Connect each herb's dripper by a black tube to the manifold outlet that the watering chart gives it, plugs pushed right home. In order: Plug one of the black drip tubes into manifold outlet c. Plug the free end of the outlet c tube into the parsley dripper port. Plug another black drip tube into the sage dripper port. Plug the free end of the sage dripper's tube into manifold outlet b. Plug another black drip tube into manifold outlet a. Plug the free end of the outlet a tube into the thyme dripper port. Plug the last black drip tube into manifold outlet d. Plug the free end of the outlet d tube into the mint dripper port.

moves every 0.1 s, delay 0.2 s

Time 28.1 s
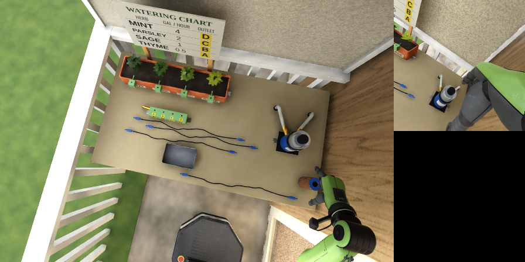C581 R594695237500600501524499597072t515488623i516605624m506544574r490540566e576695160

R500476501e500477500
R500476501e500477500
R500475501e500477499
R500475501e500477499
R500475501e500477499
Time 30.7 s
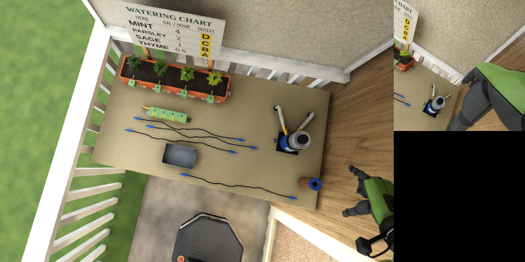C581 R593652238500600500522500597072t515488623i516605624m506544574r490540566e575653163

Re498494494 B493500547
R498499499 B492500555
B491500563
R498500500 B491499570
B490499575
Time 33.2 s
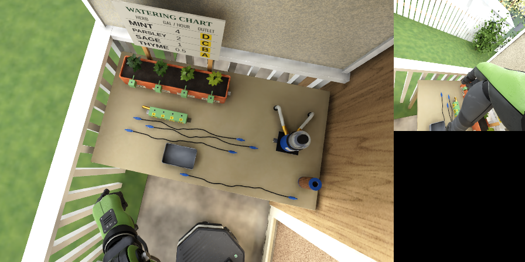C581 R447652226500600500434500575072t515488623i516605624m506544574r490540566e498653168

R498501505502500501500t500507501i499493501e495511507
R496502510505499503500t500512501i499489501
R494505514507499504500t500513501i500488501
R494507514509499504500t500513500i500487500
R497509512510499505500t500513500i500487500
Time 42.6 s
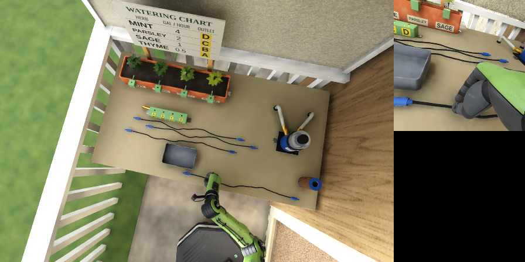C581 R508805239473595517552500585000t515537624i516557626m507544574r490541566e560779159

hold
hold
Rt500492500i499508499
Rt500489500i499511499
hold
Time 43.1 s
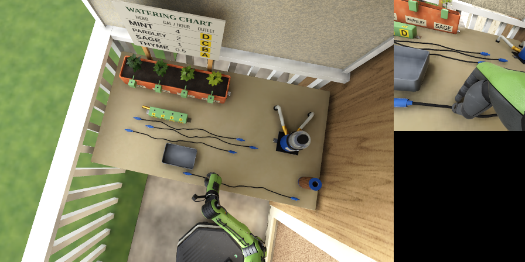C581 R508805239473595517553500585000t515535624i516558626m507544574r490541566e560779159

hold
hold
hold
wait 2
R500494500500501500500
R500487499500502500500
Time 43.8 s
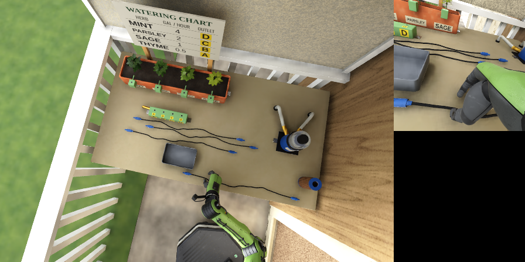C581 R508805239473595517553500585015t515526624i515568625m507544574r490541566e560779159

R500482500501501499500
R500481500501500498500
R500488500
hold
R500500500
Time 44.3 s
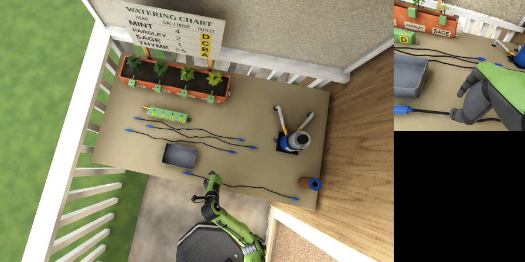C581 R508798239475595518554498584015t515526624i515568625m507544574r490541566e560778162

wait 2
Rt500496501i500506501
Rt500484502i499518502
Rt500472501i500530500
Rt500469499i500530498
Rt500476497i501521497
hold
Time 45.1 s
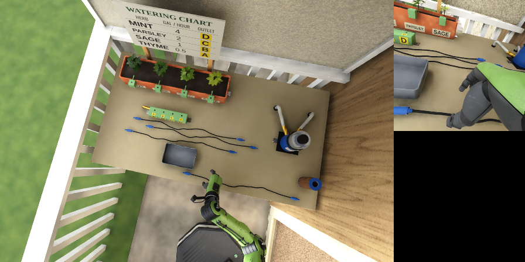C581 R508798239475595518554498584055t515500626i515596626m507544574r490541566e560778162

hold
hold
hold
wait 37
R497500500500497498500t500505501i500489502
R494501499499493496500t500512502i500482502
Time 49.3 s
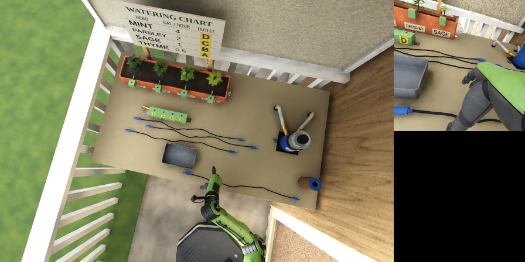C581 R508798239475595518554498584072t515488623i515606624m507544574r490541566e560778162

R491505498497490494500t500514501i500484501
R491509498496489493500t500513500i500488500
R493512499495489492500t500510500i500489500
R495514500495489492500t500512500i500488500
R497511501496491493500t500513500i500488500
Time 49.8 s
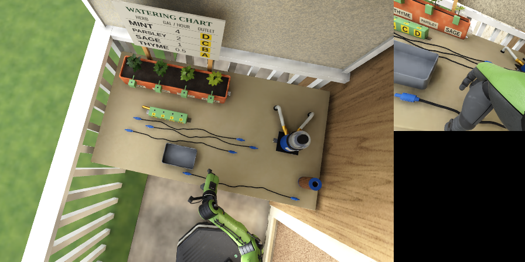C581 R505801238483598509539498592044t515505624i515584625m507544574r490541566e555779162

R499507501498493495500t500511500i500488500
R499504500499495496500t500509500i500495500
R499503500499496497500t500509500i500496500
R499502500499498498500t500501499i500495499
R500502500499499499500t501507498i501488497m500500498r500500498
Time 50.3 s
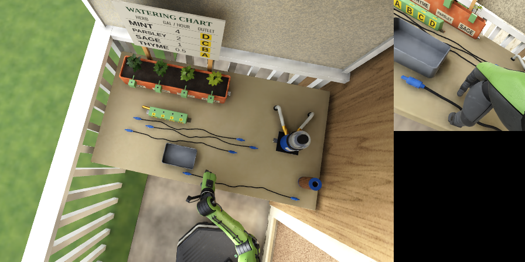C581 R505805238492600503527499596021t515521625i515570626m507544574r490541566e552780162

Rt500501500i500499500m499500500r500500501
Rt501509499i501495499m500500499r500500499
Rt500500501i499506502m500500501r500500501
Ri499504501m500500501
Rt499501501i499500501
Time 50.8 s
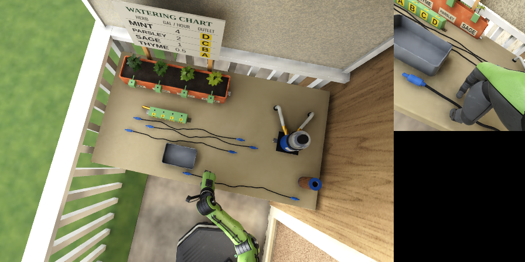C581 R505806238493600502526500597011t516528624i516563625m506544573r490541565e552780162

Rt500504500i500495500
Rt500505500
Rt500505500i500494500
Rt500504500i501495500
Rt500504500i501494500
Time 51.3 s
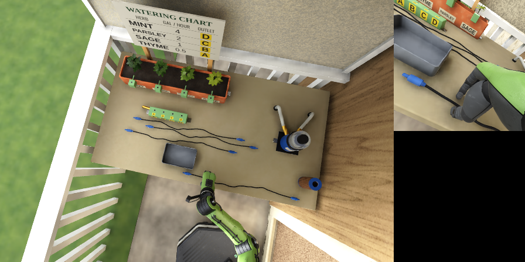C581 R505806238493600502526500597007t515531624i515561626m506543574r490541566e552780162

Rt500504500i501494500
Rt499504500i500494500
Rt499504500i500494500
Rt500505500
Rt500505500i501494498
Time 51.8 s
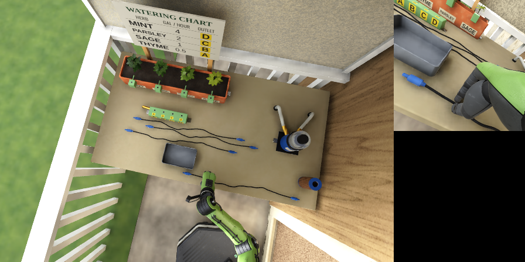C581 R505806238493600502526500597000t515536624i516553626m506544574r490541566e552780162

Rt501505500
Rt500507500
Rt500508499
Rt500509499
Rt501508497i501495498
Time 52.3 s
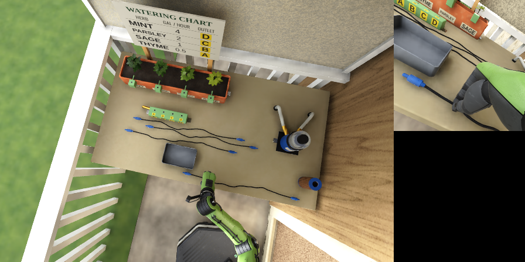C581 R505805238493600502526500597000t514539626i517548624m506544574r490541566e552780162

R503502499499500499500t502513495i502490496m500500497r500500498
R507502498499500497500t503520493i503485494r500500497
R511501498499500496500m500500497
R514501497499500495500m500500497r500500497
R517501496498500494500m500500497r500500497
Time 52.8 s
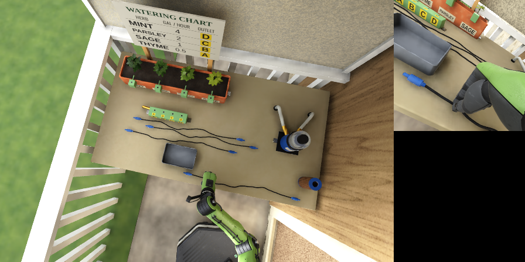C581 R507805237496600502526500597000t514539626i517547624m506544572r490541563e553779162

R519501496498500493500m500500497
R517501497498500494500m500500497r500501497
R514501497499500495500m500500497
R511501498499500496500m500500497r500501497
R507501498m500500497
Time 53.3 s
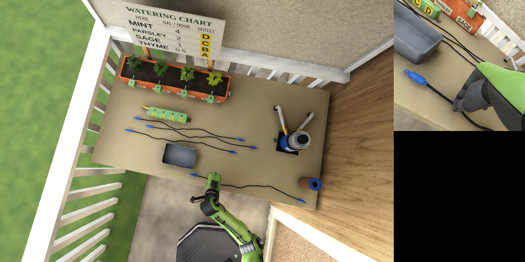C581 R515805236505600499526499597000t513539626i517547624m506544567r490541559e558778162

Rr500501498
R502501500m500501498
Rr500501499
Rm500501499
Rt503519494
R500499500t502510497i501496498m500500502r500499502
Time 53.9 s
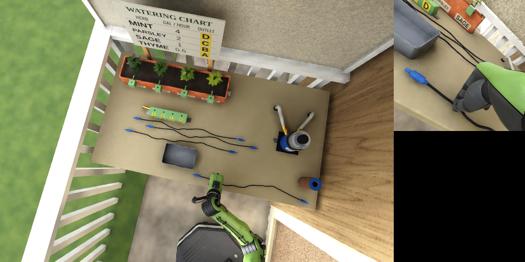C581 R517806235508600499526499597000t513539626i517547624m506545563r490543556e559778162

R500497500t502493499i499516502m500500506r500498506
R499492501500500499500t502483499i498525501m500499510r500499507
R498486501t502483499i498524501m500499508r500500506
R494481501t500485499i498516499m500498504r500499505
R492480501m500500502
R490484503499500501500
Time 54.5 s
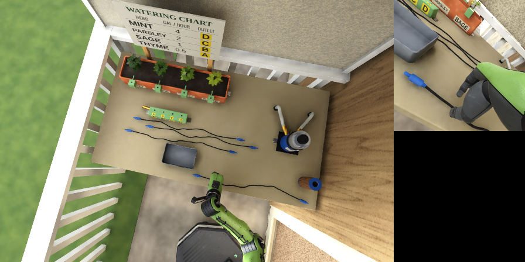C581 R516800235508600499526499597020t515523625i515572626m506543573r490541564e558777164

R490489503i500501500
R493494501500500501500
hold
hold
hold
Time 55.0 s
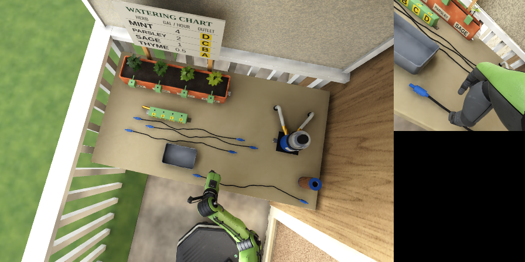C581 R513795236507600498526500597025t515520624i515575625m506544574r490540566e554776167

hold
Rt500496501i500504501
Rt500487502i500514502
Rt500477501i500521501
Rt500474498i500524498
Rt500481497i500517497
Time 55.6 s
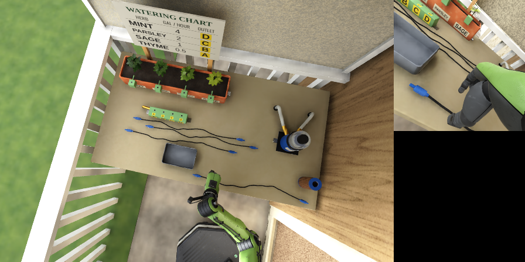C581 R513795236507600498526500597044t515507626i515588627m506544574r490540566e554776167

hold
hold
hold
hold
hold
hold
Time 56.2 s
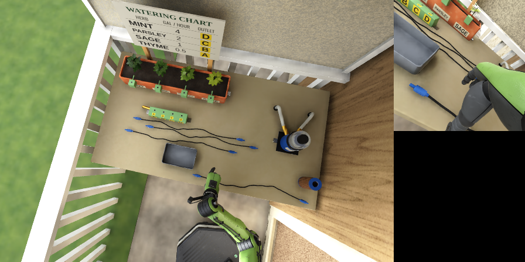C581 R513795236507600498526500597071t515488623i515605624m506544574r490540566e554776167

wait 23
R489494499501501504500t500501500i500497501
R477488498502502509500t500509501i500484501
R466482497504502513500t500515501i500482497
R459479496504502515500t500514498i500486494
R456477496504501517500t500512493i501488483
R455477496503501517500t501512485i502489486
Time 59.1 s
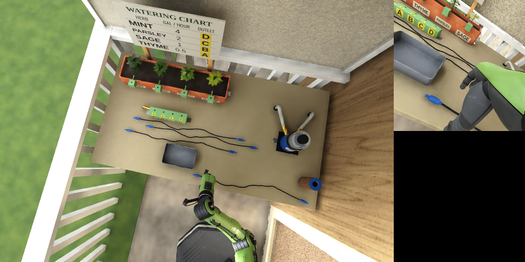C581 R499789235490599502528501596048t515502624i515586621m506544574r490540566e546777167

R455477496503501517500t501510485i502490490
R454476496502500517500t501511489i501490498
R455476495502500517500t501512495i500495500
R455477495501501517500i500495500
R455477495500501517500t500501499i501497499
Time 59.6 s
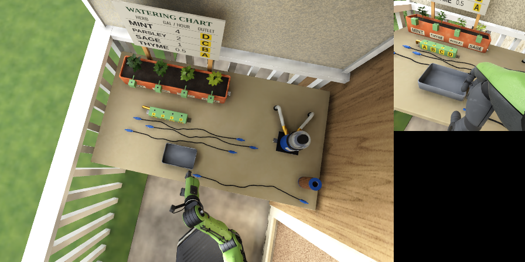C581 R475776233460591507529505596023t516519607i517570608m506544574r490540566e529778167

R456478495499501517500i500498500
R463481496499502515500t500499500
R472486497499502512500t501503500
R484492499499501507500t500501500i500498499
Rt500504499i501495498m500500498r500500498
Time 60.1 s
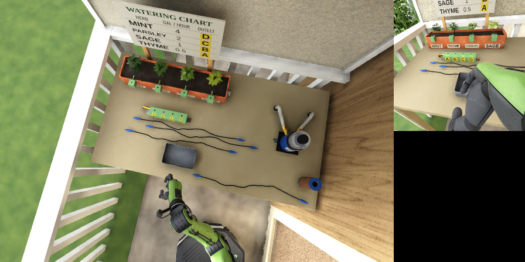C581 R454765231437577507529514595018t517523606i517568608m506544574r490540566e515776165

Rt500502500i500501500m500500501r501500500
Rm500500501r500500501
Rr500500501 B500500499
Ri500501500 B498500490
B496500474
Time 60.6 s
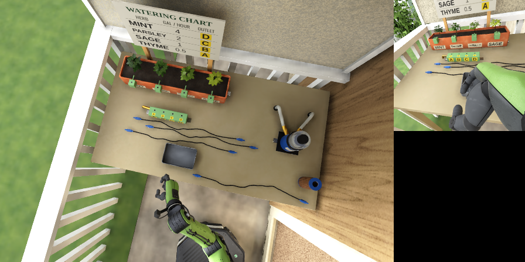C581 R452764231435576507529516594015t517526606i517569608m506544574r490540566e514775165

B494500455
R503499499 B492500442
R502500500 B490501436
R501500500500500500500 B490501436
B492500444
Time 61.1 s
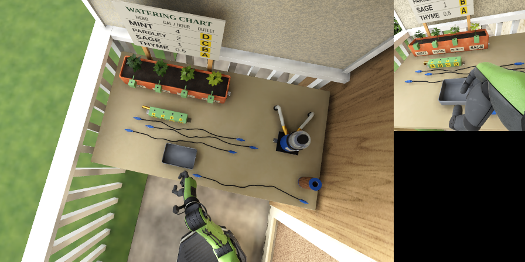C581 R476764236437576516542515590015t517526606i517569608m506544574r490540566e525775163

B494500457
B496500475
R498500500
hold
hold
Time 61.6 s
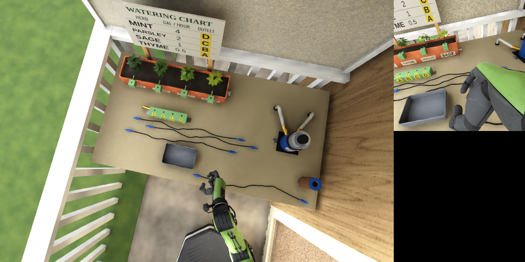C581 R504764238440576526555516582015t517526606i517569608m506544574r490540566e543775156

hold
R500500500
hold
hold
R500509499501497497500
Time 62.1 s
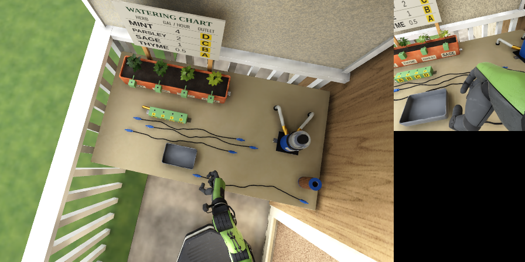C581 R503764238440576526555516582015t517526606i517569608m506544574r490540566e543775157

R501519499502493494500
R502534497502490491500
R502545497502489489500
R502551496501488489500
R502550496500489489500
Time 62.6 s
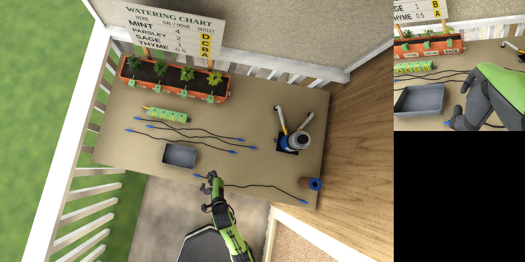C581 R504777237447582521545507589015t517526606i517569608m506544574r490540566e546780150

R502542497501490491500
R501532498502491493500
R500521499503493495500
R500512500502496497500
R500504500501498499500
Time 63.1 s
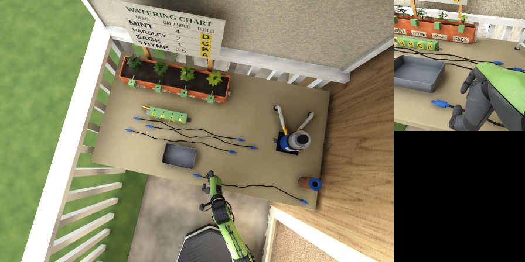C581 R505798235457589515530499595015t517526606i517569608m506544574r490540566e549785143

R500501500
hold
R500500500500500500500
R499500501
R494503505500499501500
R488507508501499502500
R482513511500499503500
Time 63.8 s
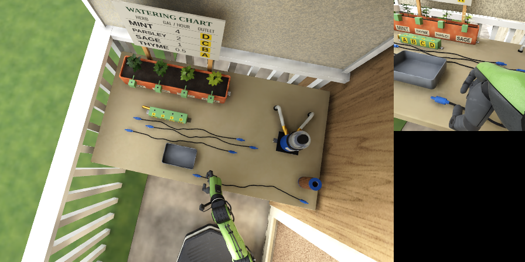C581 R505799236458590515528497596015t517526606i517569608m506544574r490540566e548785143

R480518513500499503500
R485519510499499502500
R492517505
R497513502
R499510501500500500500
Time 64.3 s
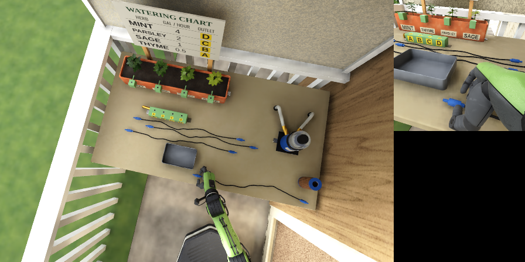C581 R496807241454588513526499597015t517526606i517569608m506544574r490540566e542783145

R500507500
R500504500
hold
Rt500499500
hold
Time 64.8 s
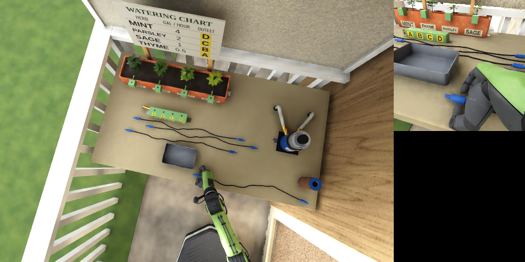C581 R496811241454588513526499597015t517526606i517569608m506544574r490540566e542783145

hold
Rt499499501
Rt500501501i500498500
Rt500504501i500496501
hold
Rt500504500i501495500
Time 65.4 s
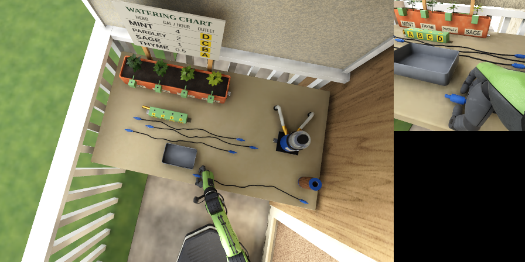C581 R496811241454588513526500597014t518526606i517567608m506544574r490540566e542783145

Ri501495500
Rt500502500i501495500
Rt499497500i500495500
Ri500495500
Ri500495500
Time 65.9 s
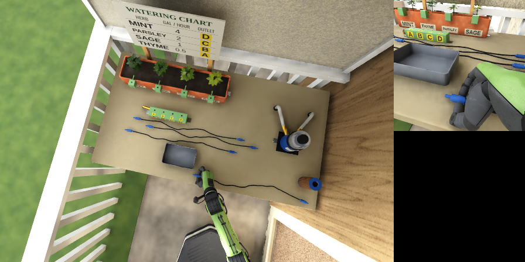C581 R496811241454588513526499597007t518530606i518560608m506544574r490540566e542783145

Ri500495500
R500502499i501495500
Ri501495500
Rt500504499i501496497m500500499r500500499
Rt501511497i502492494m500500497r500500497
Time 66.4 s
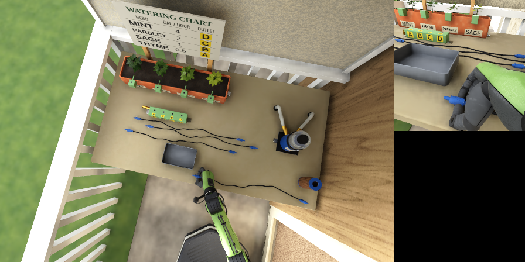C581 R496811241454588513526499597006t518527606i519553608m506544574r490540566e542783145

Rt502517493i503487490
Rt501515493m500500497r500500497
Rt501516492i500482488m500500497r500500497
Rt501513493i503483490m500500497
Rm500500497r500500497
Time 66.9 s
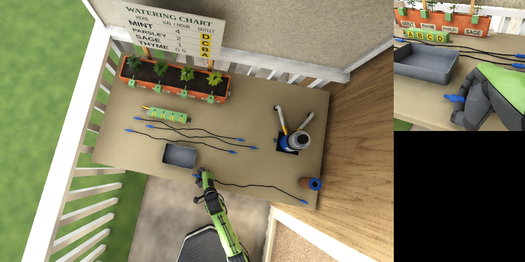C581 R496811241454588513526499597002t518533606i519555608m506544570r490540562e542783145

Rt501514492i504482489m500500497r500501497
R501501500501498498500m500500497
R501500500502497497500m500500497r500501497
R500497500505495496500
R500494499507493495500t501513492i504483489m500500497r500501498
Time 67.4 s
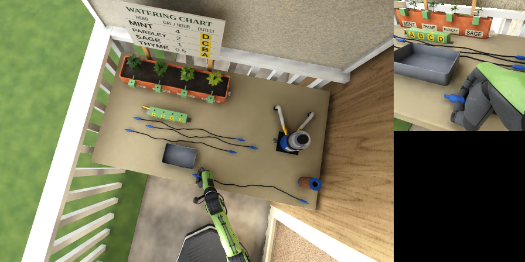C581 R496810241455588513523497597002t518533607i519555609m507544566r490541558e542783144

R500490499510491493500t500508495i503487492m500501498
R500488500511489492500t499504496i502490494m500501498r500501499
R499487501512489491500i502489494r500501499
R499488501512489490500
R499487501512489490500
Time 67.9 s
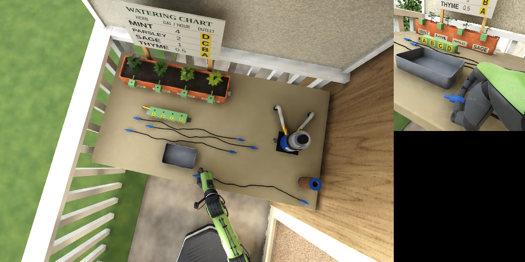C581 R496806242464591522505478597002t518533607i519555609m507545563r490543556e544785142

R499486501512490490500
R499486501512490489500
R499486502511490488500
R499486502511491488500
R498486503511491488500
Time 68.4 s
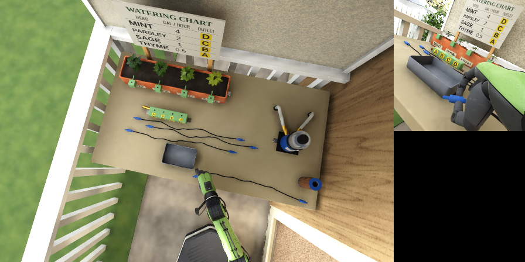C581 R497799243477590536481459589003t518533607i522555610m507545562r490543555e544786140

R498487503511491487500
R498486504511492487500t501505496
R498486505511492487500
R498486505510492486500
R497486506510493486500
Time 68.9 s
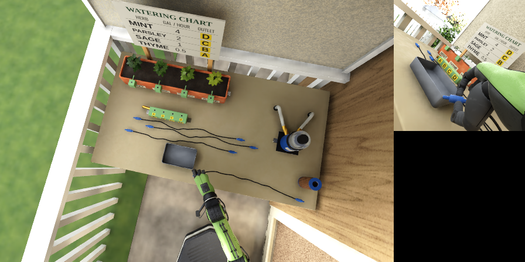C581 R496791246491585552457449575003t519533607i522555610m507545562r490543555e543785141

R497486507510493486500
R497487507510493485500
R496487508509493485500
R496488509509494485500
R495489510508494485500
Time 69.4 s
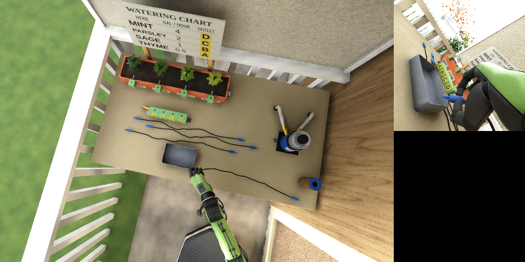C581 R495784250505575566435452559003t519533607i522555610m507545562r490543555e540784143

R495490512508494484500
R494490513507494484500
R493492514506494483500
R492493516506494483500
R492495519505494483500
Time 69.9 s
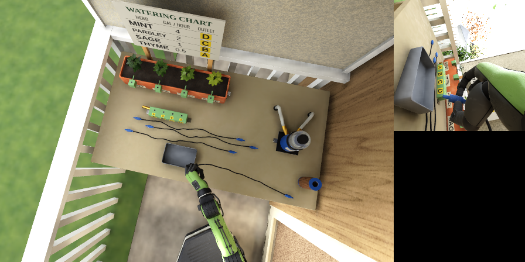C581 R493778257516561577417466544002t519533607i522555610m507545562r490543555e536780148

R491497521504494483500
R489500524502494484500
R487504527500494484500
R488505526499495487500t501505496i499488492
R491505521499497491500t501507495i499486490
